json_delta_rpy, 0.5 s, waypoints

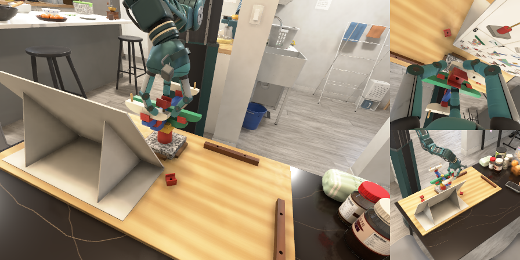R 515 -118 223, -3 -3 -100, -49 -87 4, 38, tips 0 -27 152, 24 14 153, -24 14 153. Base. Camera 955 -104 444, -83 13 -54, 8 99 12

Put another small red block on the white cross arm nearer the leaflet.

{"arm": {"position": {"x": -1.2, "y": -2.0, "z": 20.6}, "rotation": {"roll": 1.8, "pitch": -2.0, "yaw": 0.5}, "thumb": {"thumb_x": 0.0, "thumb_y": -0.4, "thumb_z": 0.0}, "index": {"index_x": -0.1, "index_y": 0.5, "index_z": 0.0}, "middle": {"middle_x": 0.1, "middle_y": 0.5, "middle_z": -0.1}}, "base": {"forward": -0.1, "left": 0.0, "turn_left": 0.0}}
